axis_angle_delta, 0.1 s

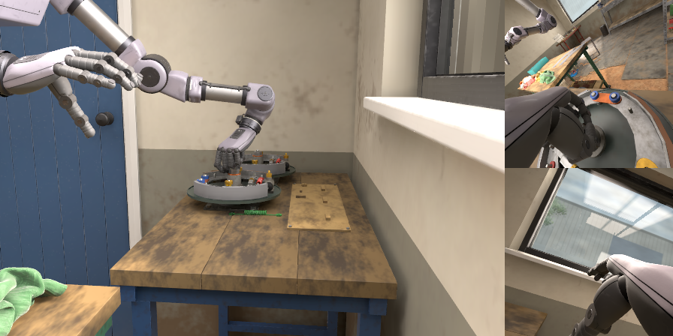R 379 -254 309, 70 26 -67, 71 -17 68, 96, tips 15 -12 123, 26 105 124, 5 106 125, -16 106 122, -40 102 103. L 463 359 78, -1 1 -100, 65 76 0, 0, tips 22 -42 105, 21 -52 106, 5 -45 63, -12 -43 56, -28 -40 51. Base. Camera 670 -926 346, -11 98 -19, 99 11 0

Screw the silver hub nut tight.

right position: 0.1 -0.1 0.1; rotation: -0.70 -0.72 0.04 0.1; index: 0.0 0.0 0.0
left position: 0.5 -0.6 0.1; rotation: -0.44 -0.86 0.26 0.1; gripper: 0.0; thumb: -0.3 -1.4 -0.7; index: -0.1 1.3 -0.7; middle: 0.0 0.0 0.1; ring: 0.0 0.0 0.0; little: 0.0 0.0 0.0
base: 0.0 0.0 0.0
